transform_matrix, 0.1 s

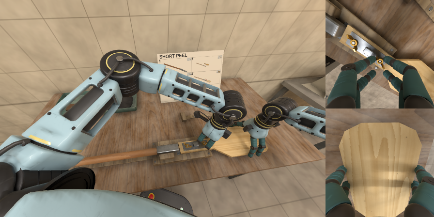R 470 -279 861, 0 0 -100, -90 -43 0, 112, tips 19 -74 125, 19 77 124, -19 77 123, -19 -75 125. L 381 -98 910, 0 0 -100, 88 -47 0, 15, tips 18 16 131, 19 -16 131, -19 -16 131, -19 16 131. Base. Head 17 49. Camera 128 22 1357, 63 20 -75, 30 -95 0
right matrix: 0.426 -0.905 0.001 0.470 -0.905 -0.426 -0.002 -0.279 0.002 0.000 -1.000 0.861; gripper: 0.112; thumb: 0.019 -0.074 0.125; index: 0.019 0.077 0.124; middle: -0.019 0.077 0.123; ring: -0.019 -0.075 0.125
left matrix: 0.466 0.885 -0.003 0.381 0.885 -0.466 0.001 -0.098 0.000 -0.003 -1.000 0.910; gripper: 0.015; thumb: 0.018 0.016 0.131; index: 0.019 -0.016 0.131; middle: -0.019 -0.016 0.131; ring: -0.019 0.016 0.131
base: 0.000 0.000 0.000
head: 0.301 0.852

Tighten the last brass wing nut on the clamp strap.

right matrix: 0.424 -0.905 0.004 0.470 -0.905 -0.424 0.001 -0.280 0.001 -0.003 -1.000 0.859; thumb: 0.018 -0.042 0.133; index: 0.020 0.036 0.134; middle: -0.018 0.033 0.133; ring: -0.018 -0.048 0.133
left matrix: -0.083 0.997 -0.003 0.382 0.997 0.083 0.000 -0.098 0.001 -0.003 -1.000 0.906; gripper: 0.006; thumb: 0.018 0.011 0.131; index: 0.019 -0.011 0.131; middle: -0.019 -0.011 0.131; ring: -0.019 0.011 0.131
